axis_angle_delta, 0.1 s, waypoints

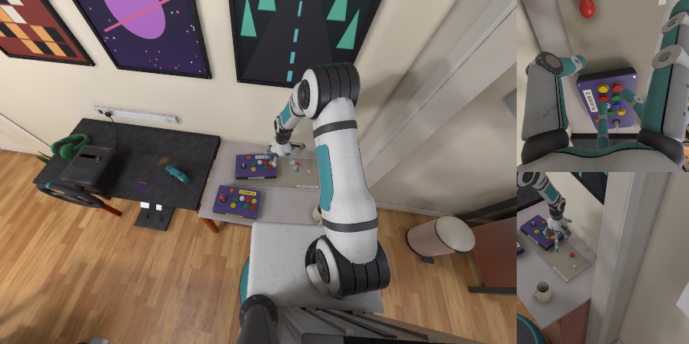R 579 118 99, -1 0 -100, -52 86 0, 75, tips 0 -52 147, 110 -36 132, 24 33 147, -25 35 147, -112 -37 129. Camera 9 192 971, 48 3 -87, 6 -100 0

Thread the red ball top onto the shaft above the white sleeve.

position: 0.3 -1.9 0.0; rotation: -0.03 0.01 1.00 3.6; gripper: 6.1; thumb: 0.0 0.7 0.0; index: 0.2 0.0 -0.2; middle: -0.5 -0.7 0.0; ring: 0.5 -0.7 0.0; little: 0.0 0.0 0.0
